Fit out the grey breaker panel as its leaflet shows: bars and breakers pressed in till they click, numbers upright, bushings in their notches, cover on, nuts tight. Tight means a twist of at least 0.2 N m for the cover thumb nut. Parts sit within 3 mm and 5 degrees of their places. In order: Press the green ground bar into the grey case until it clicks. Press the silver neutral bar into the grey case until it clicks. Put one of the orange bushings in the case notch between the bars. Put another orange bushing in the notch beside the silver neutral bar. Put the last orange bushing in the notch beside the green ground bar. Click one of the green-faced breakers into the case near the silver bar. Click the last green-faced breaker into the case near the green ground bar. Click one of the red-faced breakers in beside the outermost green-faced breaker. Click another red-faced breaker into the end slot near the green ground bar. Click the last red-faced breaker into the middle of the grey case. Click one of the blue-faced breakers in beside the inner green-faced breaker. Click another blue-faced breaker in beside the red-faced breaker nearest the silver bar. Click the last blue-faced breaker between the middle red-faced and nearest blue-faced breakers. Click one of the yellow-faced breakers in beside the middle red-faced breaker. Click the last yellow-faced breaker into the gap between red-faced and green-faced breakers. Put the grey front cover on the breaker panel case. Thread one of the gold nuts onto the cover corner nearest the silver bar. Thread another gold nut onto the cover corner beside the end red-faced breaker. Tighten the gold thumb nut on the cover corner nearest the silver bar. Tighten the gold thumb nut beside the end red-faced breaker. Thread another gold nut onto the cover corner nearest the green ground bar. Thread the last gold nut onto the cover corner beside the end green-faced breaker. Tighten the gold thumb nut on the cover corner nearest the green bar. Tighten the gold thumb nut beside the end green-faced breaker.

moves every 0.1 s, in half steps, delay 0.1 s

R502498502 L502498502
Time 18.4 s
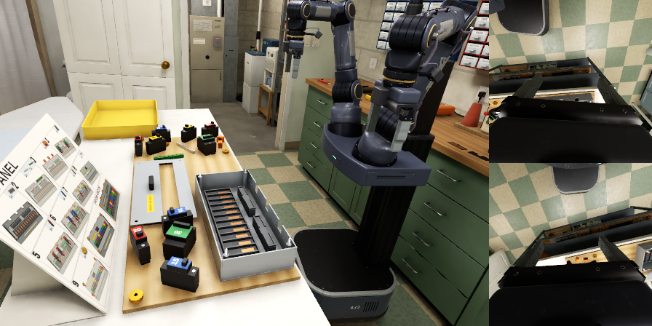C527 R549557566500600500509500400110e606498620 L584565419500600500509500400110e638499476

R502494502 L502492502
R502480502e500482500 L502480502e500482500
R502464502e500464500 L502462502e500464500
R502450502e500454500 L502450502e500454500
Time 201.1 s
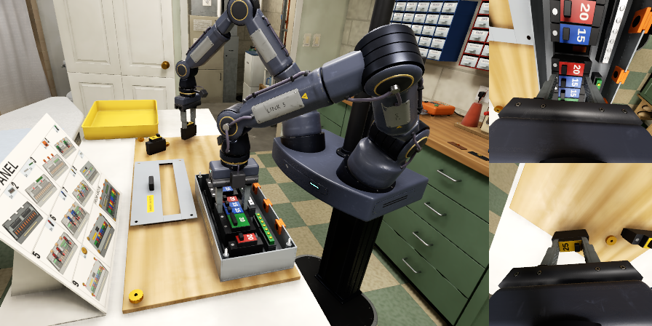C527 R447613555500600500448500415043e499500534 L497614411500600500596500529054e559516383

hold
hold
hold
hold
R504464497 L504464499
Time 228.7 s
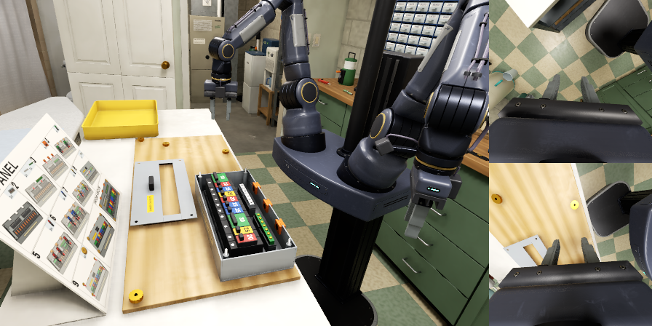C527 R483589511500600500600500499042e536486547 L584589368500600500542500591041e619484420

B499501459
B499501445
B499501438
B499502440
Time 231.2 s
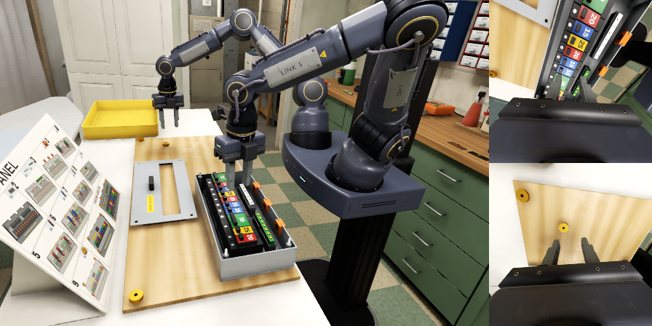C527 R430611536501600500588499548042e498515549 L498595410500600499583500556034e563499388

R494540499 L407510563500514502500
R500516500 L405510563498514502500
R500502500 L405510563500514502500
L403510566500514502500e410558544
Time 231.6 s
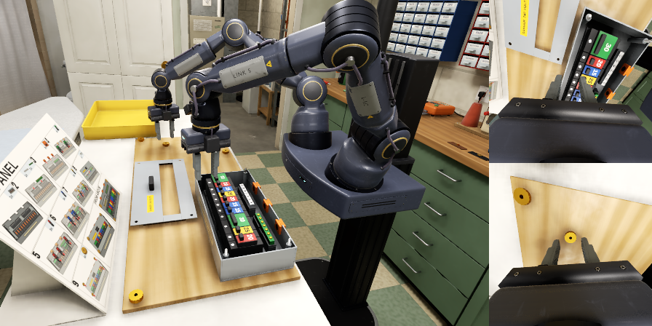C527 R427621536500600500586500551042e493521548 L477598424501600500588499548034e542509393

L404512561500514502500e415562550
L404512561500514502500e418564561
L406514561500514502500e422568573
L408520561500514502500e428576582
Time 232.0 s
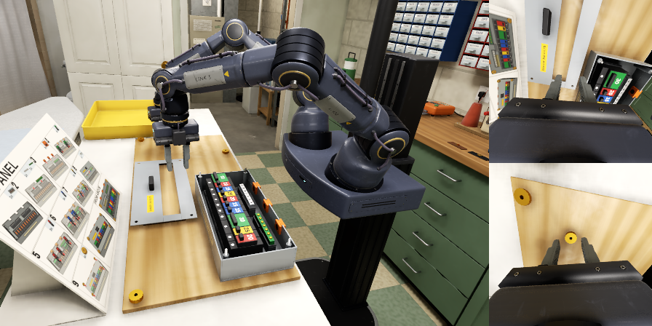C527 R426621536500600500586500551042e493522548 L456600438501600500592499538034e524521404

R504498499 L414532556500512502500
L426544546500510502500
L450554530500508502500
L472558516
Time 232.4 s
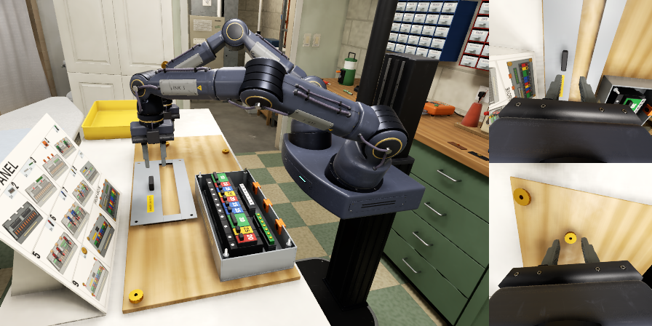C527 R427621536500600500586500551042e493521548 L438607451501600500595499530034e511538422

L490538504
L498516498500502502500
hold
hold
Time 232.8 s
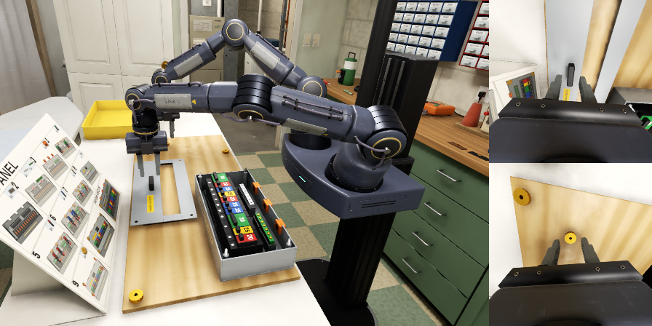C527 R427621536500600500586500551042e493521548 L434616453501600500596499528034e508546427

hold
hold
L504498497
R504496499 L505498495
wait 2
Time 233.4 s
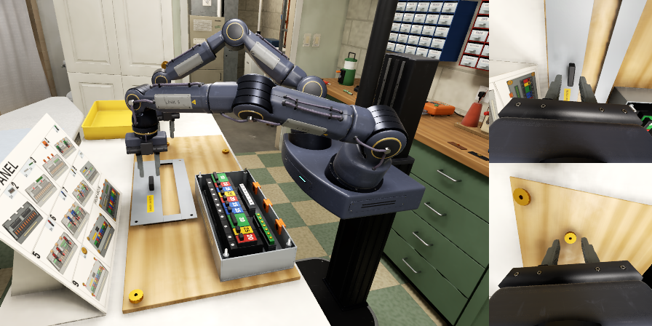C527 R427621536500600500586500551042e493521548 L434616453500600500596500527034e508546427

L504498499
hold
L504502497
L503518495
L505536495
L505542495
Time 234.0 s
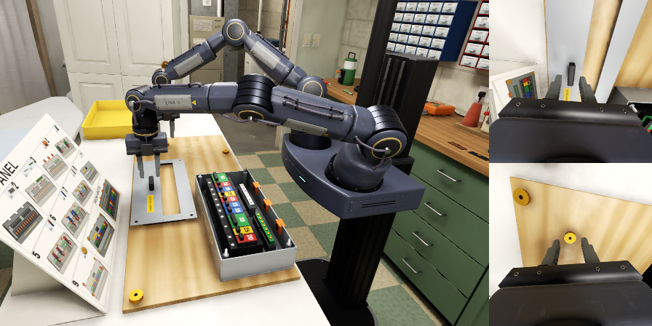C527 R427621536500600500586500551042e493521548 L434617452500600500596500527034e508546426

L504538497
L504522497
L504506497498498502500
hold
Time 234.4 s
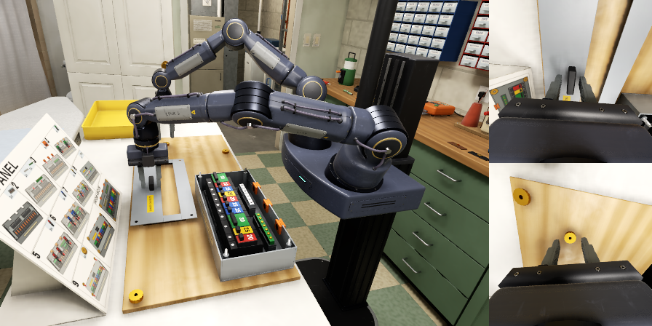C527 R427621536500600500586500551042e493521548 L435625452501600500596499527034e507550426

L504498499500500500466
hold
hold
hold
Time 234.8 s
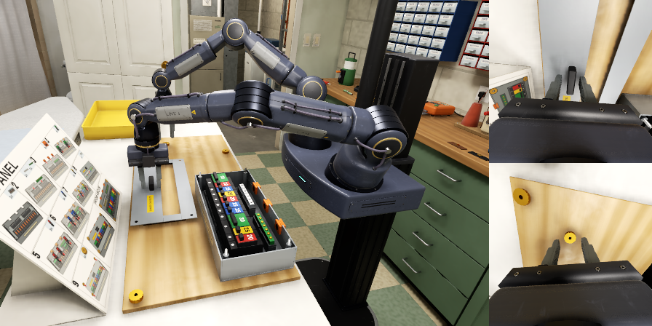C527 R427621536500600500586500551042e493521548 L435625452500600500596500528034e507549426

hold
hold
hold
hold
L502468498
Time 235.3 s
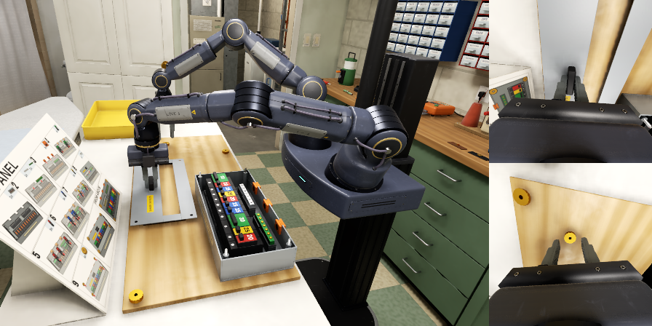C527 R427621536500600500586500551042e493521548 L435625452500600500596500528014e507549426

L502436498
L504412499500502502500
L512410498500508500500e513464492
L532422487500532500500
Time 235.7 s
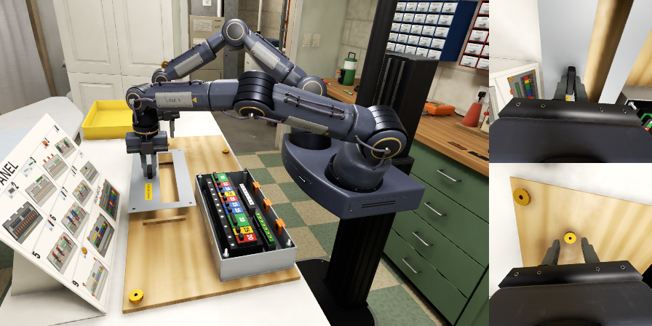C527 R427621536500600500586500551042e493521548 L435613452499600500596501527014e509544426

L551442476500558500500
L564460470502574500500
L572472469500580498500
L572482469500580498500
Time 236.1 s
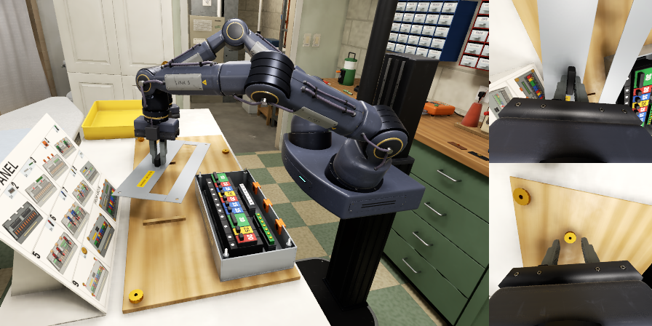C527 R427621536500600500586500551042e493521548 L445602447499600500599501483014e515532415

L572488471500582498500e539474435
L572490469500582498500e541482435
L572492469500582498500
L572494469500582498500
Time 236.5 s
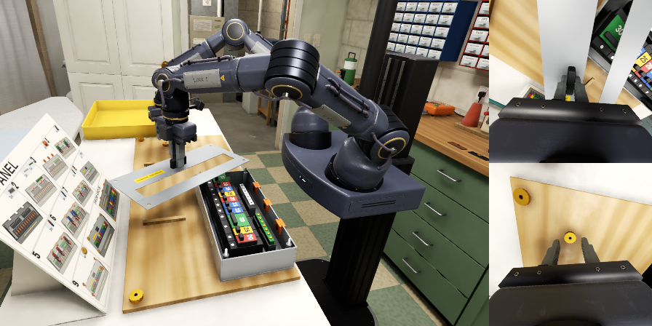C527 R427621536500600500586500551042e493521548 L460600440499600499571500429014e524524401

L572494471500582498500
L570494469500580500500e545492449
L570492469500580500500e547496448
L570494469500580498500
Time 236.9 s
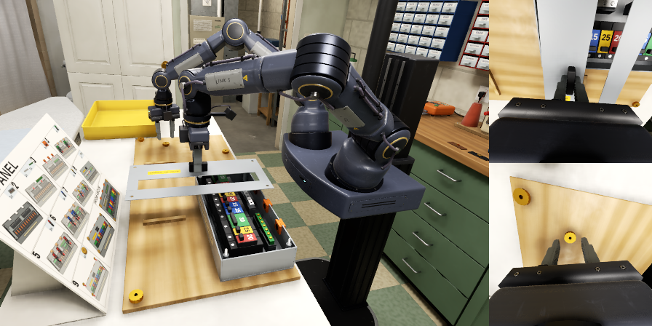C527 R427621536500600500586500551042e493521548 L474600434499600500518500402014e534520389

L570494471500582498500
L570494471500580500500
L570494469498580500500e555496461
L572496469498582500500e553502461
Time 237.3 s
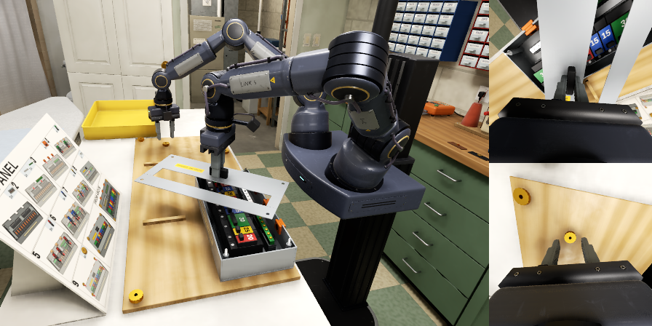C527 R427621536500600500586500551042e493521548 L489599427499600501458500409014e546518379

L570500471498580498500e553502463
L570504471498580500500e556502469
L565508474500574500500
L549516478500558500500
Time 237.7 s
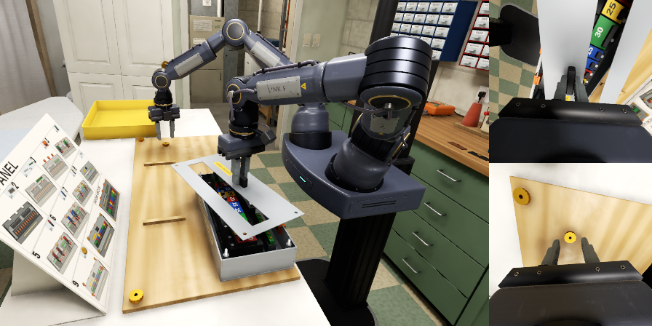C527 R427621536500600500586500551042e493521548 L503600421499600500414499448014e558518371

L534524485500540500500
L517520493498518500500
L506508499498504500500
L502502502
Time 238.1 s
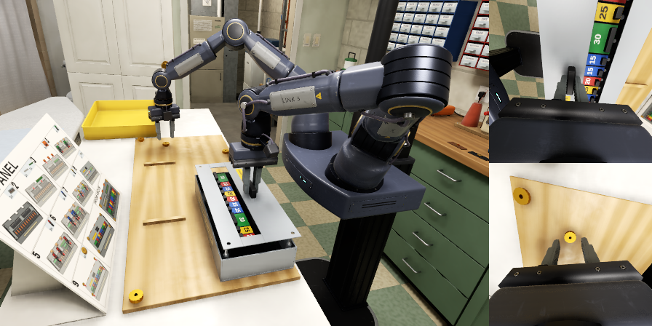C527 R427621536500600500586500551042e493521548 L509604418499600500404500471014e564520367

hold
hold
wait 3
L500496502
hold
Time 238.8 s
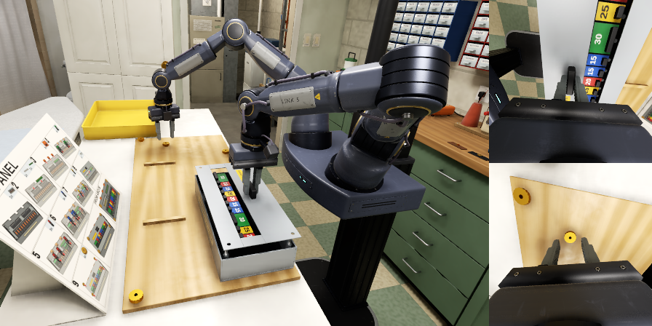C527 R427621536500600500586500551042e493521548 L509605418500600500404500471014e563520367

hold
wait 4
L500502502500502500500
L498508502
L498512502
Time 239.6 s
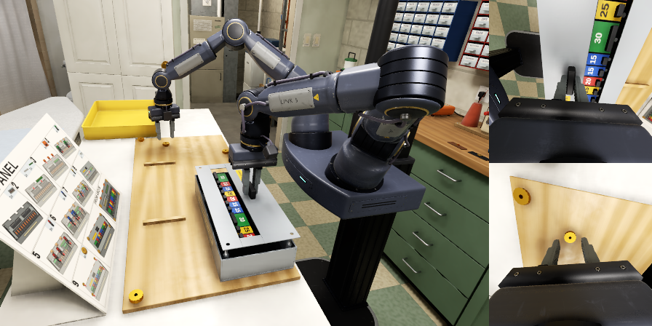C527 R427621536500600500586500551042e493521548 L508606418500600500404500472014e563521367

L500512502
L502512502
L502512502
L502506500e493514495
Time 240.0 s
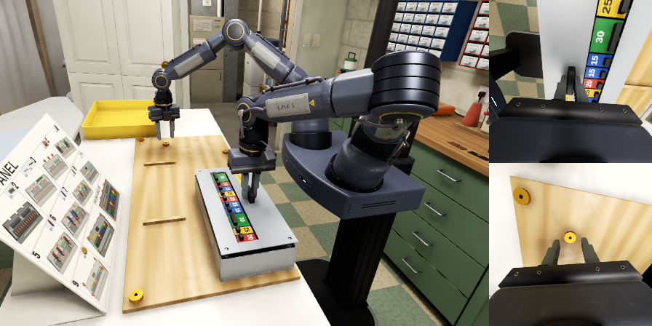C527 R427621536500600500586500551042e493521548 L508609419500600500404500472014e561523367

L502500500e497510494
Le500504498
hold
hold
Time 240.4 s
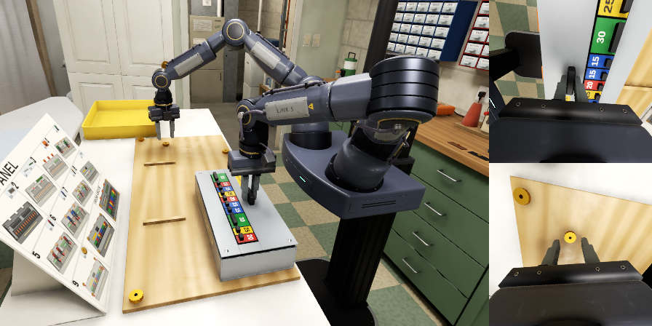C527 R427621536500600500586500551042e493521548 L508610418500600500404500472014e560524366

L502500502
L502506502
L500510500
L500510500500500500512
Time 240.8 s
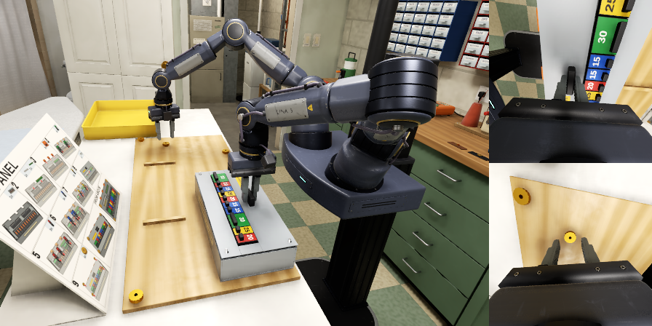C527 R427621536500600500586500551042e493521548 L508611419500600500404500472014e560525366

L502506500
hold
hold
hold
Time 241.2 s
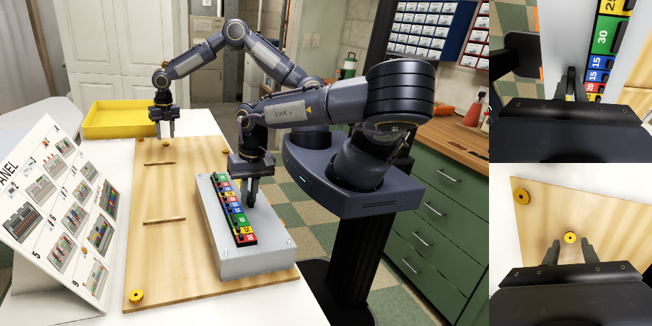C527 R427621536500600500586500551042e493521548 L508612418500600500404500472020e559525366

hold
L502494502
L502468502
L500440498500498502500
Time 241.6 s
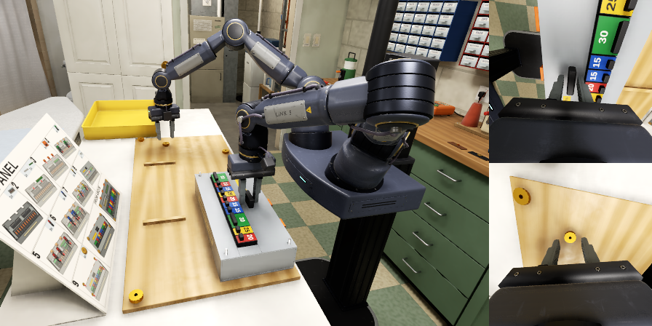C527 R427621536500600500586500551042e493521548 L508612419500600500404500472026e559525366

L490430485500490502500
L479438471500478500504
L460462448500458498500e504496501
L442482428500442500509e491510497
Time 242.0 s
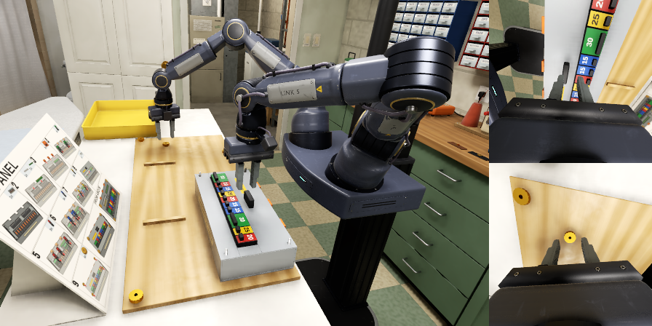C527 R427621536500600500586500551042e493521548 L505599414499600500408500461026e565518368

L432496415500432500500e481516497
L430502412500428500504e471518498
L427504410500426500500e464524500
L425506408498426500503e458528500
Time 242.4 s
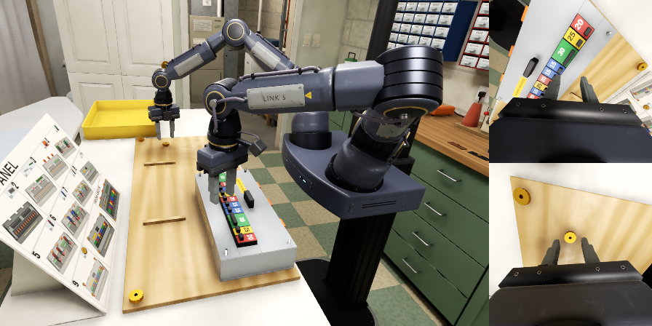C527 R427620536500600500586500551042e493521548 L490598397500600501438501421039e562521368

L425508408498426500500e450532504
L425508410498428500500e446538506
L425510408498426500500
L427514408498426500500
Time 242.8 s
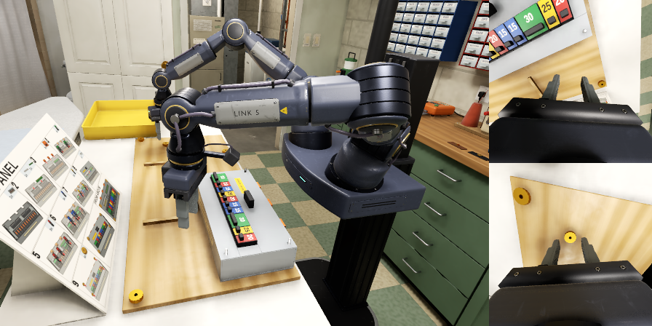C527 R427621536500600500586500551042e493521548 L473599378500600501487501401042e552527368

L428522412498428502500
L433534421498436502500
L445552436498446500500
L460568450498460500500
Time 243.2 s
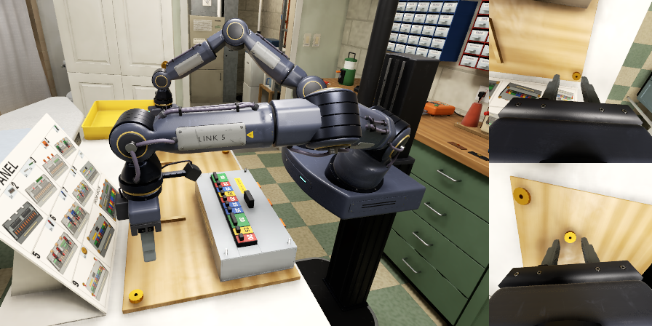C527 R427621536500600500586500551042e493521548 L458605360500600501536501407042e537539373

L477572469498476500500
L490566485498488502500
L497540496498496502500
L502520500
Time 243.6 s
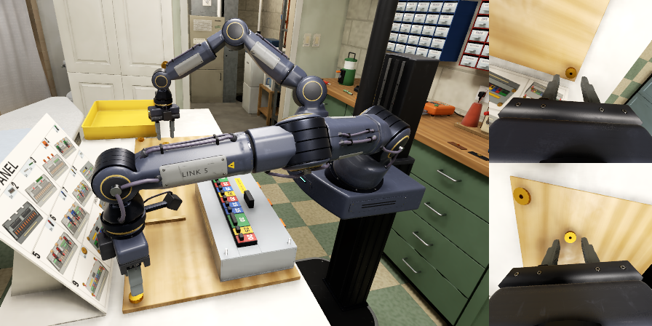C527 R427621536500600500586500551042e493521548 L453619354500600501551501414042e528551378

hold
L502500502
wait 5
L503498504
hold
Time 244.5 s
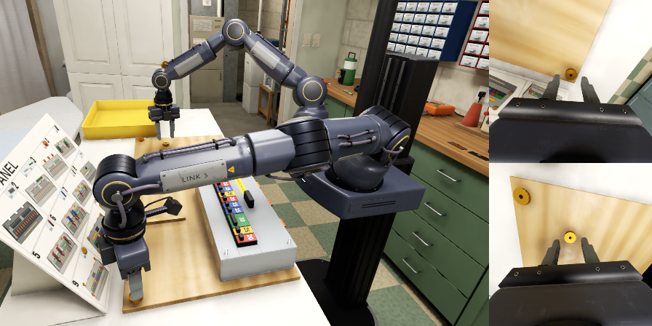C527 R427621536500600500586500551042e493521548 L453621354500600500551500414042e528553378

hold
hold
R502514502 L502514502
R502530502 L502530502
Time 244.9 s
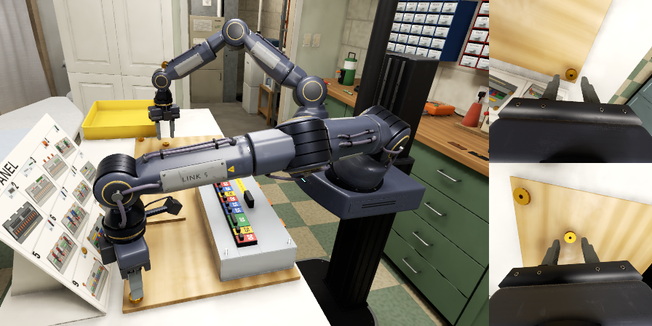C527 R427621536500600500586500551042e493521548 L453621355500600500551500414042e528552378

R502538502 L502538502
R500532500 L502530500
R502518500 L504518499
hold
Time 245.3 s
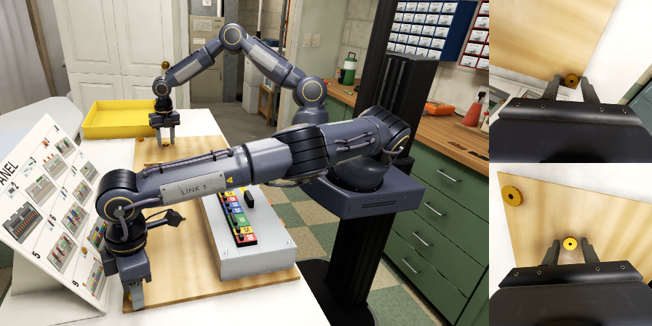C527 R427628536500600500586500551042e491525548 L453628355500600500551500414042e527556378

R502498502
R502498502500498500460 L502498502500498500460
R502498502500498500460 L502498502500498500460
R502498500500500500460 L502498502500500500460
